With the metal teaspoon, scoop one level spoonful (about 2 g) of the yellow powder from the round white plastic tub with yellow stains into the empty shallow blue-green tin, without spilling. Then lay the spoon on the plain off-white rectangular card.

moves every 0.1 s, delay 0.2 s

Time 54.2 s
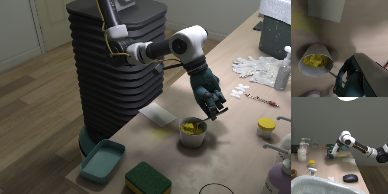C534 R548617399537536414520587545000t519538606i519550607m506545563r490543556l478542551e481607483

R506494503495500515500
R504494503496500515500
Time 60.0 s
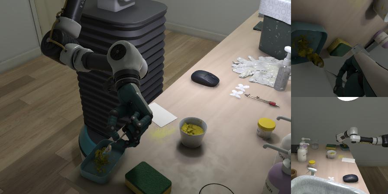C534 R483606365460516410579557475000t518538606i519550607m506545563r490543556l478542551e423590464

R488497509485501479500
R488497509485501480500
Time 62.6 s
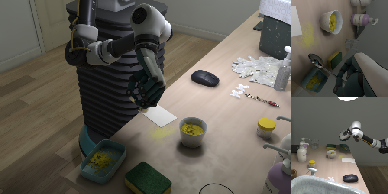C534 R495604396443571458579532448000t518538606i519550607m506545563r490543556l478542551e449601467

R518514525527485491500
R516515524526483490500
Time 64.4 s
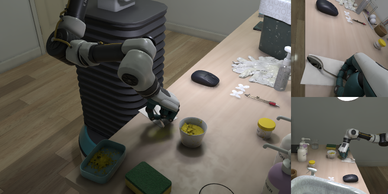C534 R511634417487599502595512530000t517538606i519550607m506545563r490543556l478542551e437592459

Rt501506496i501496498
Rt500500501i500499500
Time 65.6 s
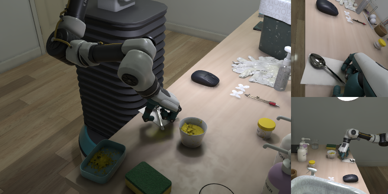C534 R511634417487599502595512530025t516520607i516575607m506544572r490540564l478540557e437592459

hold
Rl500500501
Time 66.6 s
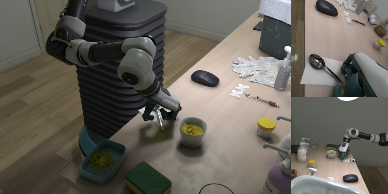C534 R511632417487599502595512530025t517519607i516575608m506544574r490540566l479539560e437590458

R500467501
R499460501
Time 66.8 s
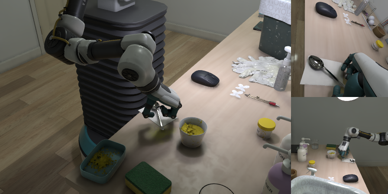C534 R511629417487599502595512530025t517519607i516575608m506544574r490540566l479539560e436589458

R499458502
R500463502
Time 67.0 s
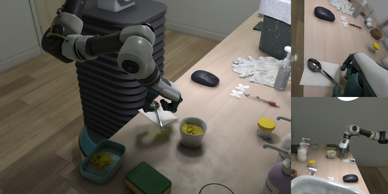C534 R511621417487599502595512530025t517519607i516575608m506544574r490540566l479539560e434584454

R500471501
R500479501
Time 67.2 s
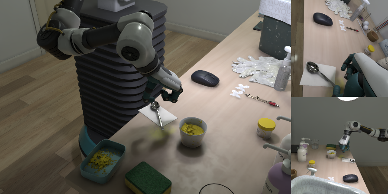C534 R511613417487599501595512530025t517519607i516575608m506544574r490540566l479539560e433580451

R500487501
hold
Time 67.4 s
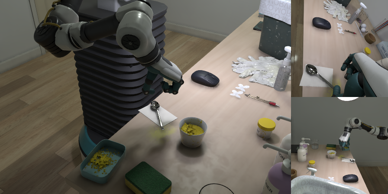C534 R511608417487599501595512530025t517519607i516575608m506544574r490540566l479539560e433578450

hold
hold
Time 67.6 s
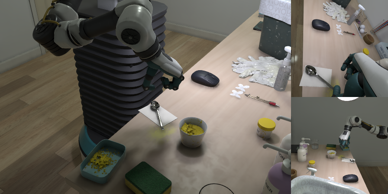C534 R511606417487599502595512530025t517519607i516575608m506544574r490540566l479539560e433578450

hold
hold
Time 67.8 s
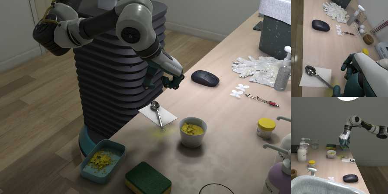C534 R511606417487599502595512530025t517519607i516575608m506544574r490540566l479539560e433578450

hold
hold
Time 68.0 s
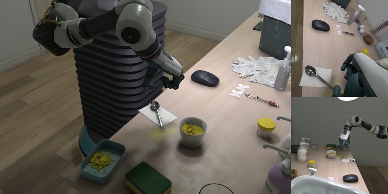C534 R511606417487599502595512530025t517519607i516575608m506544574r490540566l479539560e433578450

hold
hold
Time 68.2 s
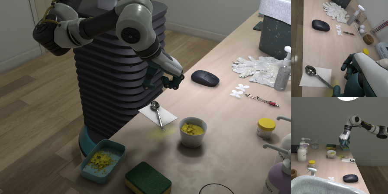C534 R511606417487599502595512530025t517519607i516575608m506544574r490540566l479539560e433578450

hold
hold
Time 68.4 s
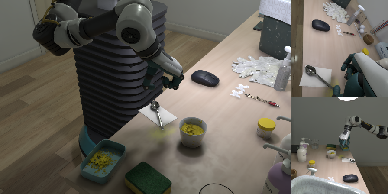C534 R511606417487599502595512530025t517519607i516575608m506544574r490540566l479539560e433578450

done
